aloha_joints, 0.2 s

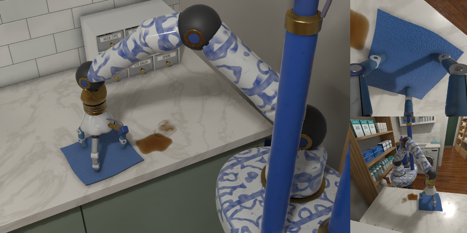R joints -51 40 -5 89 4 51 -45, 409 388 917, 0 1 -100, 0 100 1, 110, tips 0 -62 146, 54 32 147, -55 32 146. Torso joints 543. Camera -604 642 1827, 71 -34 -61, -45 -89 -3
[-0.889, 0.692, -0.080, 1.546, 0.077, 0.898, -0.793, 0.77, 0.000, -0.062, 0.146, 0.054, 0.032, 0.147, -0.055, 0.032, 0.146, 0.543]

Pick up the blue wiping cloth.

[-0.858, 0.629, -0.078, 1.670, 0.073, 0.846, -0.826, 0.77, 0.000, -0.063, 0.146, 0.054, 0.032, 0.147, -0.055, 0.031, 0.147, 0.542]
